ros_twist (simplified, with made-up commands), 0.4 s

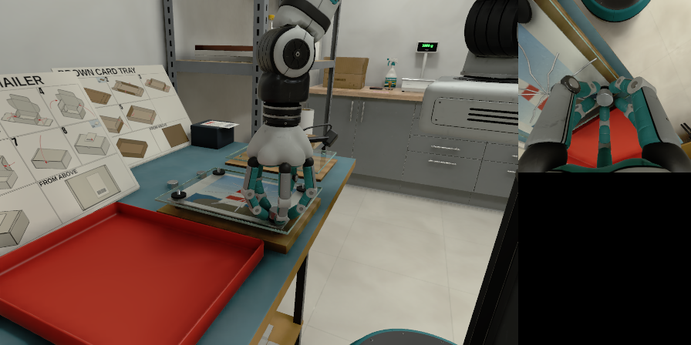R 345 365 63, 0 0 -100, -3 100 0, 34, tips 0 -25 146, 24 -8 146, 15 20 146, -15 20 147, -24 -8 146. Base. Camera 116 820 315, 48 -81 -34, -86 -51 3

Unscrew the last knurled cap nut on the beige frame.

twist: {linear: {x: 0.000, y: -0.001, z: 0.000}, angular: {x: -0.01, y: 0.00, z: -1.96}}
gripper: {position: 0.033}
thumb: {thumb_x: 0.000, thumb_y: 0.000, thumb_z: 0.000}
index: {index_x: 0.000, index_y: 0.000, index_z: 0.000}
middle: {middle_x: 0.000, middle_y: 0.000, middle_z: 0.000}
ring: {ring_x: 0.000, ring_y: 0.000, ring_z: 0.000}
little: {little_x: 0.000, little_y: 0.000, little_z: 0.000}
cmd_vel: {linear: {x: 0.000, y: 0.000}, angular: {z: 0.000}}
